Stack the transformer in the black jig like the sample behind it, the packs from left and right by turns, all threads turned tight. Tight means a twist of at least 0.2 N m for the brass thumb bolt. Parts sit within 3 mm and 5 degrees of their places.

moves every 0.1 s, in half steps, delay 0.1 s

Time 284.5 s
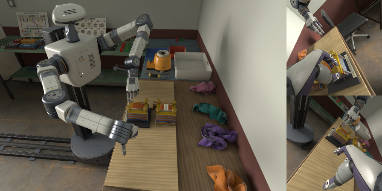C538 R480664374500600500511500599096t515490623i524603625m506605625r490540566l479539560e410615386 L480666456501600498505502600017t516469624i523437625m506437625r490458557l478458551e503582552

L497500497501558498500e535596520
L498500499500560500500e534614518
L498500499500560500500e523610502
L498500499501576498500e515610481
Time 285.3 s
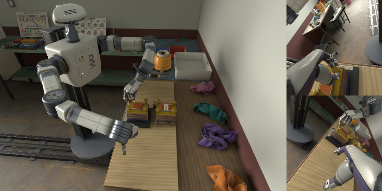C538 R480664374500600500511500599096t515490623i524603625m506605625r490540566l479539560e410615386 L480666456501600498590500544017t516470624i523437625m506438625r490458556l478458551e510614547

L497500501502620496500e473496391
L497500501502618495500e464480391
L497500501502618495500
L497500501502618495500e458468415
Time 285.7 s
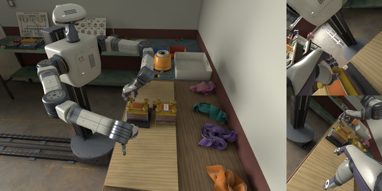C538 R480664374500600500511500599096t515490623i524603625m506605625r490540566l479539560e410615386 L480666456501600497588498453017t516470624i523437625m506438625r490458556l478458551e503615522

L497500501504616495500t502472489i498513496m500511495r500499499e453440419
L499500502503552497500t500487496i499506498m500505498e475446464
L499500502501464498500t499500500i500499500m500499500r500501500
L501500503498402499500t499503500i500498500m500497500r500501500e533504557
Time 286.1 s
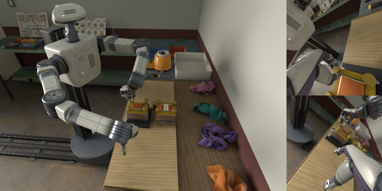C538 R479664374500600500511500599096t515490623i524603625m506605625r490540566l479539560e410615386 L480666456500600498561499421018t517471625i524437625m506438625r490457556l478458551e497607513

L502500501500386500500t499504500i500495500m500495500
L502500501499382502500t500507499i500491500m500491500r500500503l500501502e540498591
L501500503497382501500t500506500i500494500r500501504l500501503
L501500503497382501500t499503500r500501507l501503504e530478608
